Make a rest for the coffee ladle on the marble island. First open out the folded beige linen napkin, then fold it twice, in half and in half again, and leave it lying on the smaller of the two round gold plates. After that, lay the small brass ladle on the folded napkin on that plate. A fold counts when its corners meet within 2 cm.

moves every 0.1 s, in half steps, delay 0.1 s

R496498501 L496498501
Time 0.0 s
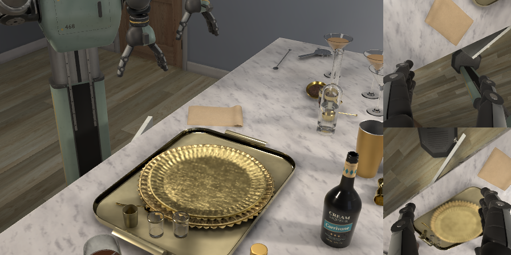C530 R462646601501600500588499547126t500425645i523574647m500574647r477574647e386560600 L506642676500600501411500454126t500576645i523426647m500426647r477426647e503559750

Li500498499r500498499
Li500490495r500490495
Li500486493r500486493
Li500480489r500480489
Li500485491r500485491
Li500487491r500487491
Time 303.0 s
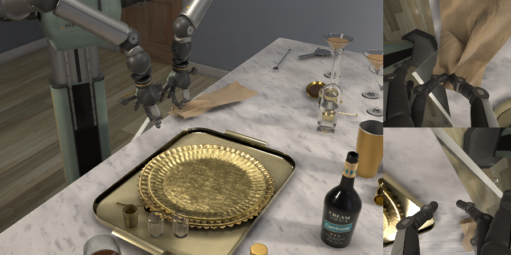C530 R469696605517598512442500582036t500472645i523603629m500526646r477602629e394584589 L489705651494600503571507429000t500511644i523422645m500495646r477423645e528584692

R488498514500446500500
R490498513500454500500e508506504
R493496511502466499500e506508501
R494498505502480499500
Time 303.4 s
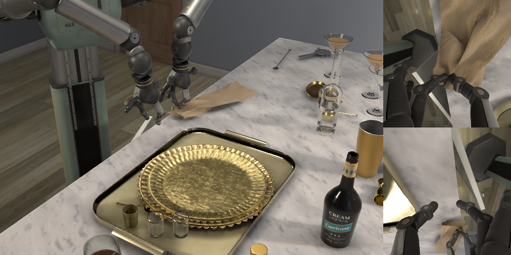C530 R468696608512598517418500557036t500472645i523603629m500526646r477602629e395583590 L489705651494600503571507429000t500511644i523422645m500495646r477423645e528583692

hold
R497498502
hold
hold
L508496491502496499500
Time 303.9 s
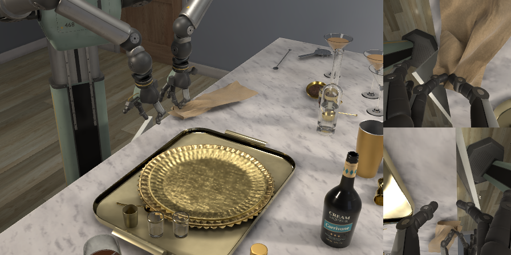C530 R468696608511598518416500555036t500472645i523603629m500526646r477602629e395583590 L489705651494600503571507429000t500511644i523422645m500495646r477423645e528583692

L518496481500492497500
L526496475499490496500
L526496475498490494500
L524498476498490494500
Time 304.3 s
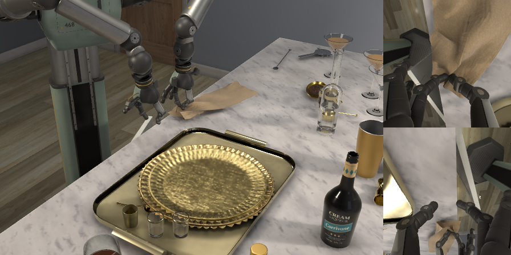C530 R468696608511598518416500555036t500472645i523603629m500526646r477602629e395583590 L493705647496600503575505434000t500511644i523422645m500495646r477423645e528583691

L521500481498492494500
L511498489
L500498497499498498500
hold
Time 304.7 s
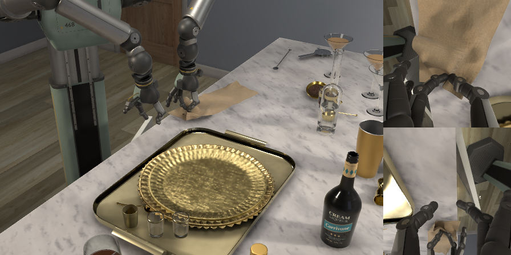C530 R468696608511598518416500555036t500472645i523603629m500526646r477602629e395583590 L497705643499600502578502437000t500511644i523422645m500495646r477423645e527582689

L497498502
hold
hold
L491498505500502500500
L481498512499504498500
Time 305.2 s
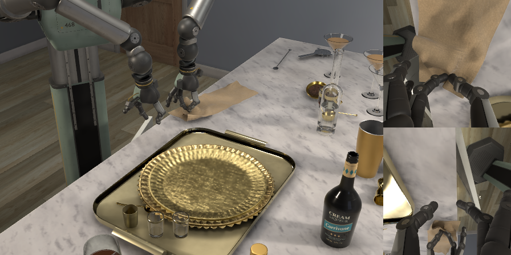C530 R468696608511598518416500555036t500472645i523603629m500526646r477602629e395583590 L497705644499600501578502437000t500511644i523422645m500495646r477423645e527582690

L474498515496506495500
L469498519496508495500
L469500519496508495500
L474502515496506495500
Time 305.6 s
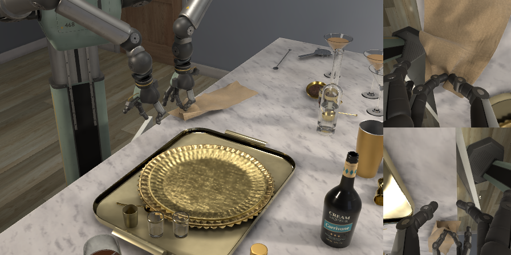C530 R468696608511598518416500555036t500472645i523603629m500526646r477602629e395583590 L492705647501600499575499434000t500511644i523422645m500495646r477423645e527582689

L483502511498504497500
hold
hold
L497482502502500503500
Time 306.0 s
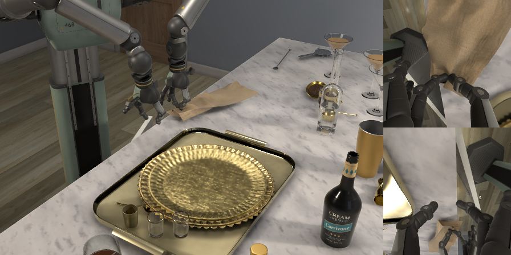C530 R468696608511598518416500555036t500472645i523603629m500526646r477602629e395583590 L490706649503600498573496432000t500511644i523422645m500495646r477423645e527582688

L498466504506502508500
L496456508508504514500
L494458512511504517500
L494466512510502515500
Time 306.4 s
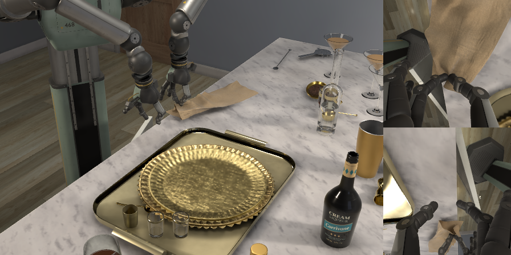C530 R468696608511598518416500555036t500472645i523603629m500526646r477602629e395583590 L489699650495600502572505431000t500511644i523422645m500495646r477423645e527578695

L495476507509502511500
L495488504505502506500
hold
hold
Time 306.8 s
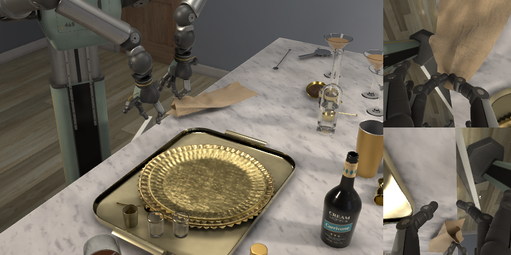C530 R468696608511598518416500555036t500472645i523603629m500526646r477602629e395583590 L489695651488599507570513430000t500511644i523422645m500495646r477423645e527577697

hold
hold
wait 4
R496500521505500496500t500496500m500504500 L498500501498498501500
R497502541511500494500t500493500m500507500 L498500501496496501500e509514518
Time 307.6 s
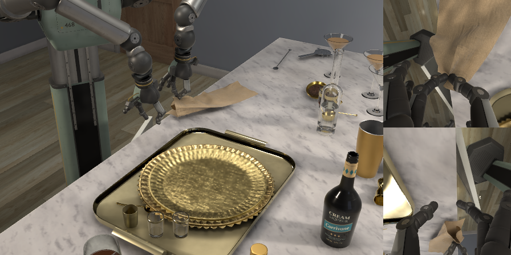C530 R468696608512598518416500555036t500472645i523603629m500526646r477602629e395583590 L489695651488599507570513430000t500511644i523422645m500495646r477423645e527578698

R498502555515500493500t500490500m500510500 L498498504492496503500
R498502562517500492500t500489500m500511500 L498498504491494505500
R496502567517500492500t500488500m500511500 L501498502489492506500
R497504564518500491500t500487500m500512500 L500498503488492507500
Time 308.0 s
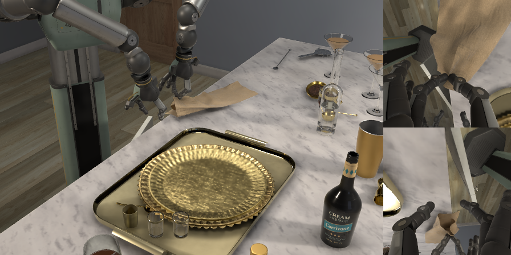C530 R468697621517594529416498554057t500462645i523603629m500537647r477602629e392587586 L489695652485599501573512432000t500511644i523422645m500495646r477423645e529582706

R501508566520500490500 L500498503487492506500
R504512563523500490500 L500498503487492506500
R510514558524500489500 L500498503489494506500
R514516553524500489500e501550492 L500498503491494505500
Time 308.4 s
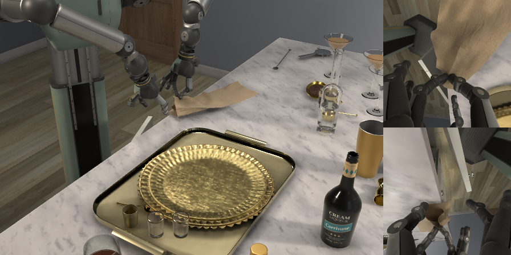C530 R469699635523587543416496554077t500452645i523603629m500547647r477602629e390597583 L489695652480598490576509436000t500511644i523422645m500495646r477423645e531588719

R512514541521502491500e501546494 L498500501494494502500
R511512527515502493500 L498498501496496501500
R504506515509500495500
R498500504
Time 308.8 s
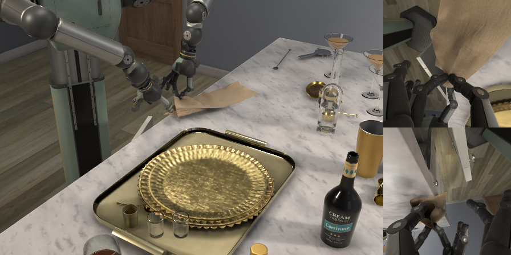C530 R472703643528579554416493554078t500451645i523603629m500547647r477602629e390605582 L490695652479597485578508438000t500511644i523422645m500495646r477423645e531592724

hold
hold
R511504511500502500500
R525510526
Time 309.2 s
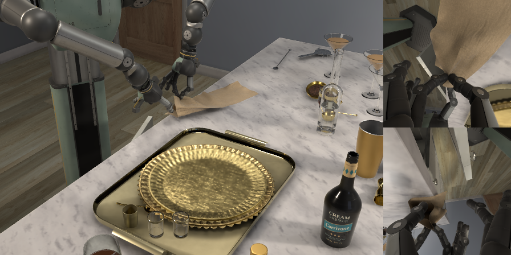C530 R473703643529579555416493554078t500451645i523603629m500547647r477602629e391605582 L490695652479597486578508438000t500511644i523422645m500495646r477423645e531591723

R528510536
R524508537
R518504532
R510500525
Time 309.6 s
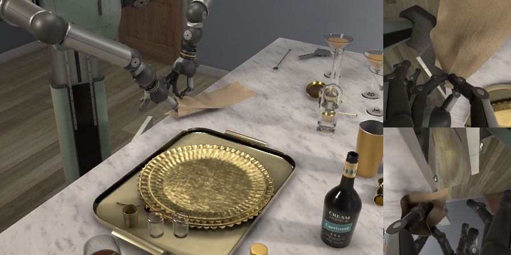C530 R479705651529579554416493554078t500451645i523603629m500547647r477602629e397609587 L490695652479597486578508438000t500511644i523422645m500495646r477423645e531591723

R498498520
R486496518
R476492514
R467490510
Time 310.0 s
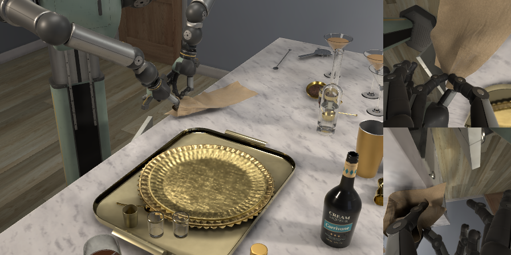C530 R478705655529579554416493554078t500451645i523603629m500547647r477602629e397608587 L490695652479597486578508438000t500511644i523422645m500495646r477423645e531591723

R463490508
R465490507
R470490504
R477492503e492492496
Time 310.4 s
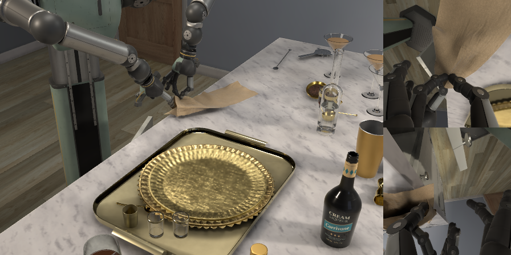C530 R471703656529579554416493554078t500451645i523603629m500547647r477602629e393607584 L490695652479597486578508438000t500511644i523422645m500495646r477423645e531591723

R485496504e497494500
Re500496500 Le502500499
hold
hold
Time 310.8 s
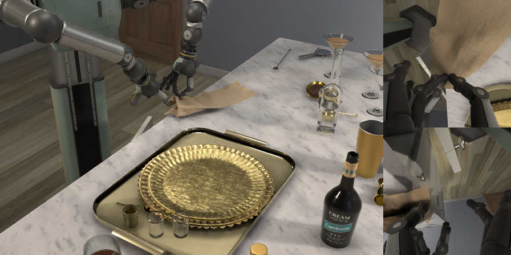C530 R469702657529579554416493554078t500451645i523603629m500547647r477602629e393605583 L490695652479597485578508438000t500511644i523422645m500495646r477423645e531592724

hold
hold
R500500500 L507502492498500497500
R502502499 L516508482495500494500
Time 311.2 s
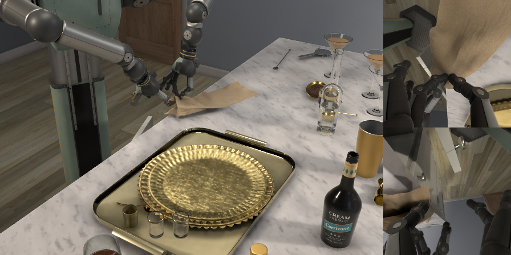C530 R469703657529579554416493554078t500451645i523603629m500547647r477602629e393606583 L490695652479597485578508438000t500511644i523422645m500495646r477423645e531592723

R503504498 L518516478494502492500
R505506496 L515520478494502489500
R502506496 L512524483495502491500
R499504498 L509522485497502492500
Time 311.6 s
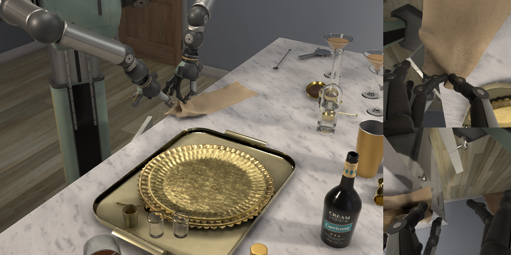C530 R471704656529579554416493554078t500451645i523603629m500547647r477602629e394607584 L494699647485597482578500437000t500511644i523422645m500495646r477423645e532591718

R498500501 L504514492
hold
L498498501499500498500
hold
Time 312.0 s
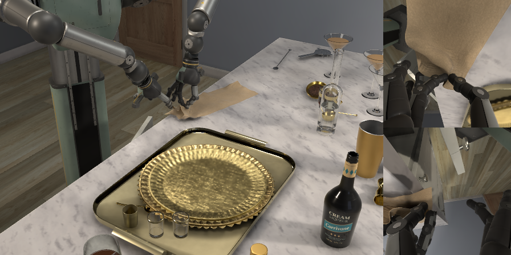C530 R471704656529579554416493554078t500451645i523603629m500547647r477602629e394607584 L495702645487597481577498436000t500511644i523422645m500495646r477423645e532590715

hold
hold
R496500501503500500500 L496502501503502498500t500482491m500529481r500499500
L494504502506504495500t500493496i500493497m500515490r500492496
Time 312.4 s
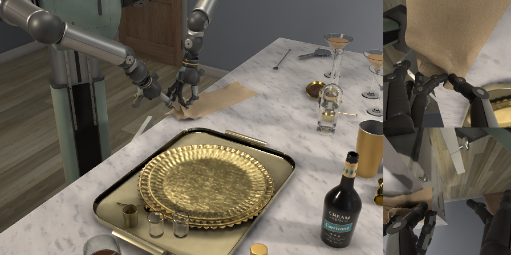C530 R471704656529578555416493554078t500451645i523603629m500547647r477602629e394607584 L495702645488598482577497436000t500511644i523422645m500495646r477422645e532590714

R494502499 L493508501506502495500t500512501i500486492m500489499r500483490
R494502499 L496508501t500523501i500482489m500473500r500483489
R494502502 L495508504500500500500t500525502m500468502r500487491
R494502502 L495506504t500517501i500490493m500478502r500490492
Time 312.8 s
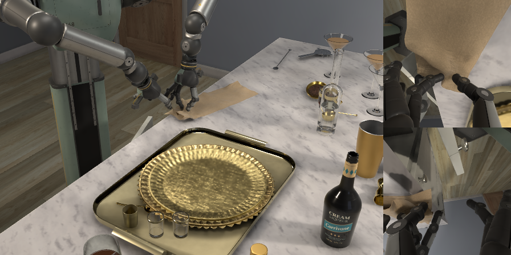C530 R470705656529578555416492554078t500451645i523603629m500547647r477602629e393608583 L495704645490598484576498435035t500527645i523405635m500475646r477405635e532589710

R492502499 L495504504t500508500i500493494m500491500r500493495
R491502495 L497502502i500494495r500495496
R489502489 L496502501
R486502486 L496502501
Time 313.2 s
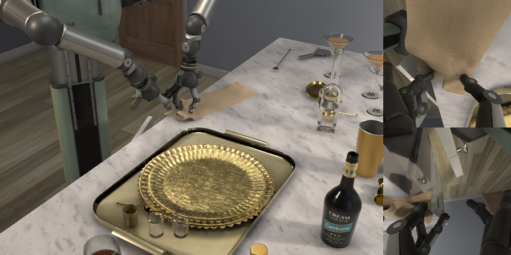C530 R469706654529578555416492554078t500451645i523603629m500547647r477602629e392608583 L494705646490598484576498435052t500535645i523398629m500466646r477399631e532589709

R485500481 L496502501r500497498
R487498477 L497502502r500497497
R491492469
R493486465 L497500502r500499499
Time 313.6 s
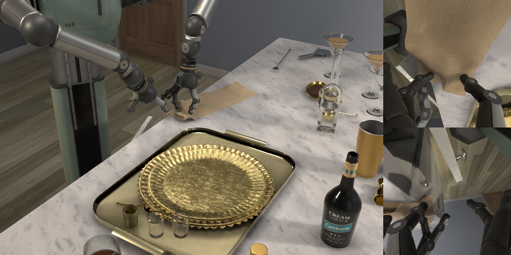C530 R467706649529578555416492554078t500451645i523603629m500547647r477602629e388607580 L494706646490598484576498435052t500535645i523397629m500466646r477398629e532590709

R499482460 L496500501
R504478456 L496500501
R505476458500498500500 L496500501
R506478459
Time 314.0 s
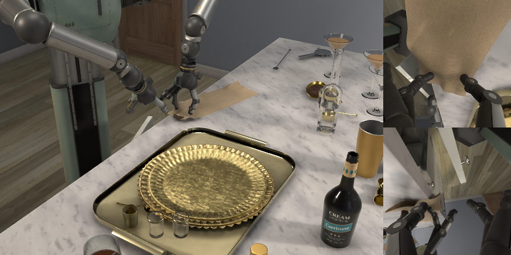C530 R467701640528578556416492554078t500451645i523603629m500547647r477602629e385604578 L494707646490598484576498435052t500535645i523397629m500466646r477397629e532590708

R504482466
R501488479e497488500 L498498501
R500494490e501490502
R499496498
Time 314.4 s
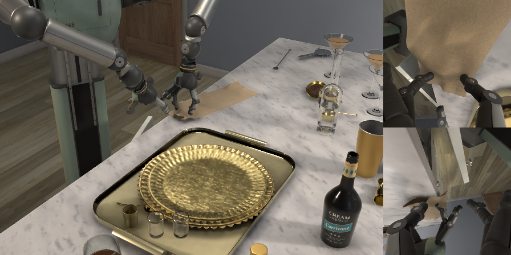C530 R468699634528578556416492553078t500451645i523603629m500547647r477602629e384601578 L494707646490598484576498435052t500535645i523397629m500466646r477397629e532590709

hold
hold
L497492500
L497484500
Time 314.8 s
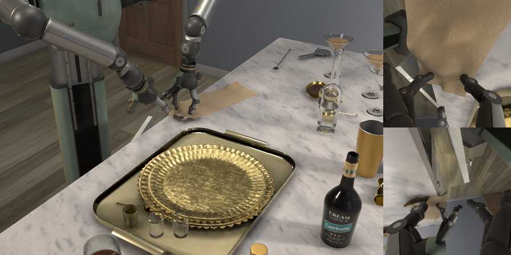C530 R468698634528578556416492553078t500451645i523603629m500547647r477602629e384601578 L494706646490598484576498435052t500535645i523397629m500466646r477397629e532590709

L497472502
L497464502
L496460501
L500460503
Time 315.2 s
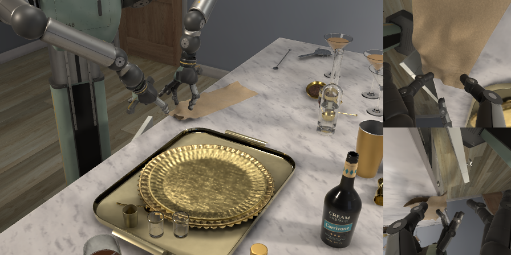C530 R468698635528578556416492553078t500451645i523603629m500547647r477602629e384601578 L494699646490598484576497435052t500535645i523397629m500466646r477397629e531587712

L510472510502490499500
L523486520506478498500
L542492531510464497500
L558492538512452499500
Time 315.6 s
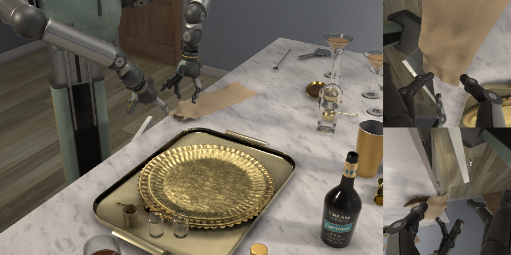C530 R468699635528578556416492553078t500451645i523603629m500547647r477602629e384601578 L500695650493599487585499448052t500535645i523397629m500466646r477397629e530587719

L566492548514446499500
L570490550515444496500
L570492550515444496500
L570494547513444497500
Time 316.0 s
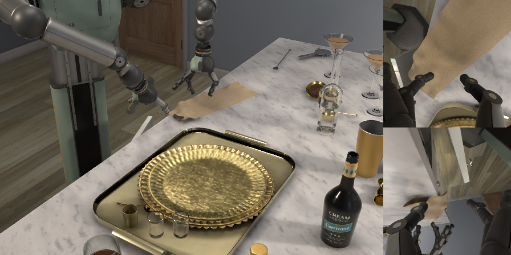C530 R468698635528578556416492553078t500451645i523603629m500547647r477602629e384601578 L515694660498600495599501487052t500535645i523397629m500466646r477397629e530592730

L574496549509444498500e494524541
L574500551506444498500e491522540
L567502549504450499500e491524540
L560504544502456499500e489504529
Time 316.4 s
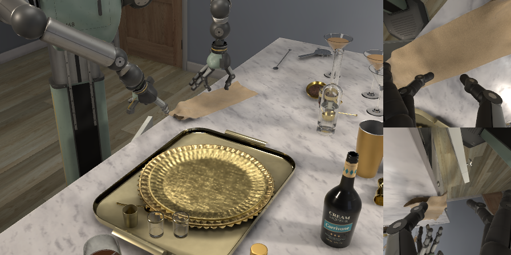C530 R469699635528578556416492553078t500451645i523603629m500547647r477602629e384601578 L531694670500600500596501527052t500535645i523397629m500466646r477397629e528599740

L558504541502458499500e488462514
L564504549502454499500e486446508
L563504547502452499500
L550502537499462498500
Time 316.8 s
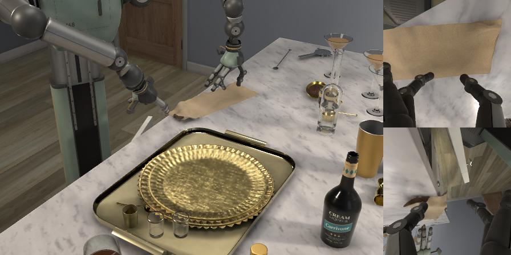C530 R468698634528578556416492553078t500451645i523603629m500547647r477602629e384601578 L545696680500600500581500559052t500535645i523397629m500466646r477397629e525591743

L531502526500476500500
L514500514
hold
hold
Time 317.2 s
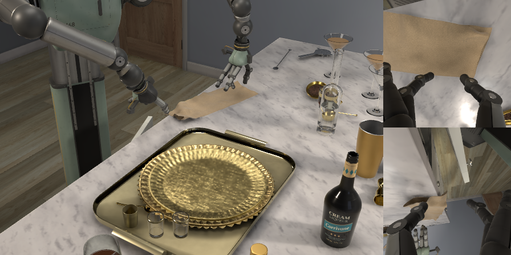C530 R469699635528578556416492553078t500451645i523603629m500547647r477602629e384601578 L550696683500600500574500567052t500535645i523397629m500466646r477397629e525590743

L494498499499500498500
L496498501
L497500502
L497514502
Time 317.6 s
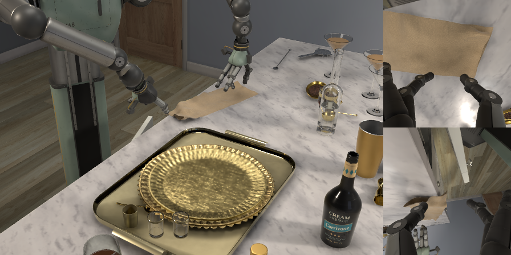C530 R468698635528578556416492553078t500451645i523603629m500547647r477602629e384601578 L550696683500600500574500567052t500535645i523397629m500466646r477397629e524590744

L497526502
L498532501
L498534501
L497534502
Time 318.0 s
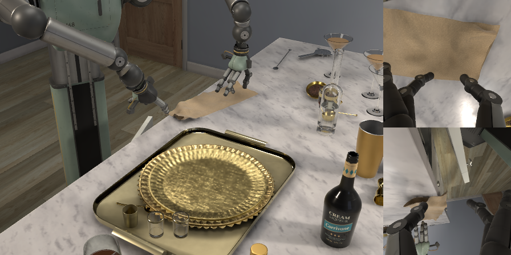C530 R469699634528578556416492553078t500451645i523603629m500547647r477602629e384601578 L550704683500600500574500567052t500535645i523397629m500466646r477397629e526595743

L496530501
L496522501
L497512502
hold
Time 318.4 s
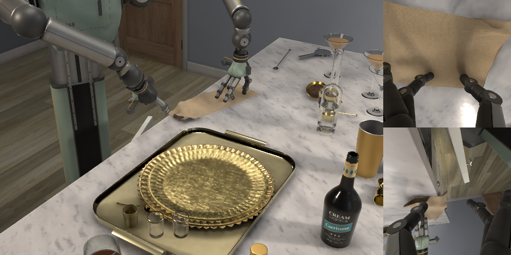C530 R468698635528578556416493553078t500451645i523603629m500547647r477602629e384601578 L550708683501600500574500567052t500535645i523397629m500466646r477397629e527600743

hold
L497502502
L497500502m500501501
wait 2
L498500507500498500500
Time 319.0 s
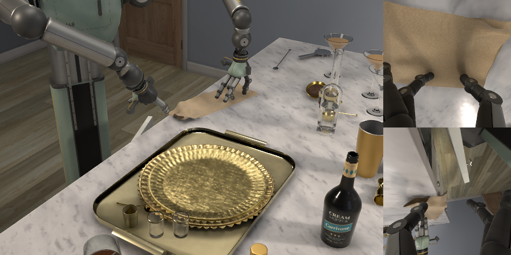C530 R468699635528578556416492553078t500451645i523603629m500547647r477602629e384601578 L550708683500600500574500567051t500535645i523397629m500466647r477397629e527600743

L499500521500496500500
L500500536500492500500t500501501
L500500546500490500500
L498500550500490500500
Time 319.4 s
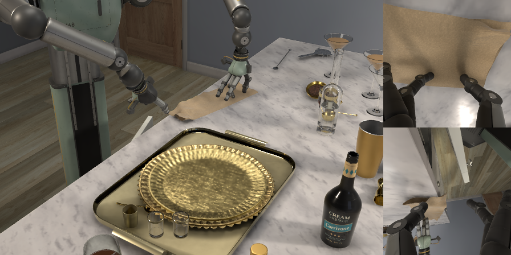C530 R468699634528578556416492553078t500451645i523603629m500547647r477602629e384601578 L551708689500600500571500571052t500535645i523397629m500466647r477397629e525592744

L500500551500490500500
L498500550500490500500t500501500
L496500549501490502500
L493500549501488502500
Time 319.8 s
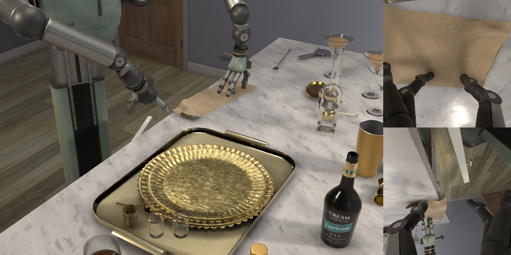C530 R468698635528578556416492553078t500451645i523603629m500547647r477602629e384601578 L551708699500600500565500576052t500535645i523397629m500466647r477397629e522584745

L490500549500488500500
L488500550500488500500
L487500548500488500500
L487500548500488500500
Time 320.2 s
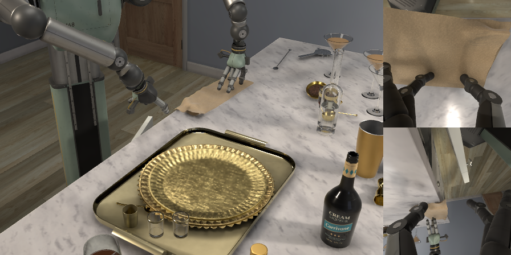C530 R468698635528578556416492553078t500451645i523603629m500547647r477602629e384601578 L549708709500600500558500581052t500536645i523397629m500466647r477397629e519578747

L488500543500488500500
L489500534500490500500
L492500519
L496500508
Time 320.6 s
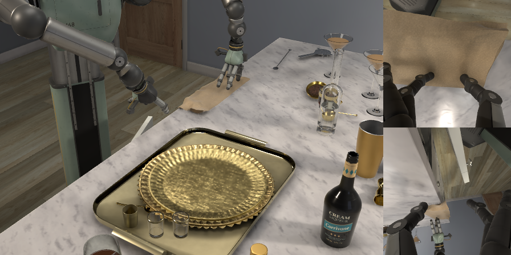C530 R468698635528578556416492553078t500451645i523603629m500547647r477602629e384601578 L548708715500600499553500585052t500536645i523397629m500466647r477397629e516575749

Lm500500499
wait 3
Lt500501500m500500501
L496494501
L496486501
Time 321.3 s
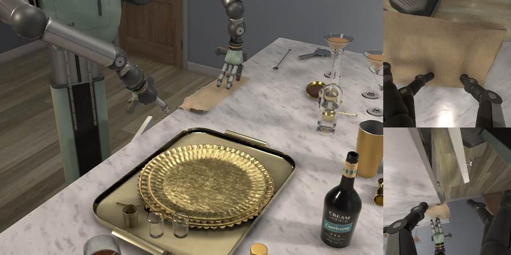C530 R468699635528578556416492553078t500451645i523603629m500547647r477602629e384601578 L548708716500600500553500585052t500536645i523397629m500466647r477397629e516575749

L498474501
L495466504
L487472513495500504500t500499500
L474480525491500507500
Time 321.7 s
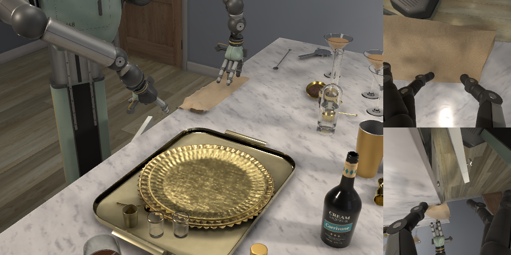C530 R468698634528578556416492553078t500451645i523603629m500547647r477602629e384601578 L547703717499600499552502585052t500536645i523397629m500466647r477397629e513570750

L461480544485502510500
L450478560479502512500
L441474567474502515500
L437474572474502518500
